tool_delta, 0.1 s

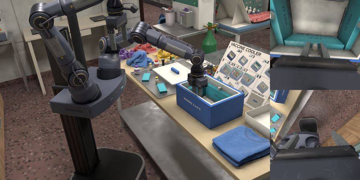R -105 380 1137, 0 100 0, -36 0 -93, 110. L 258 764 1271, -1 100 -1, 45 0 -89, 32. Base. Camera 883, -5 48 88, 100 10 0

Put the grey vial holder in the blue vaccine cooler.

R500500500500500500500 L500501478500500500500
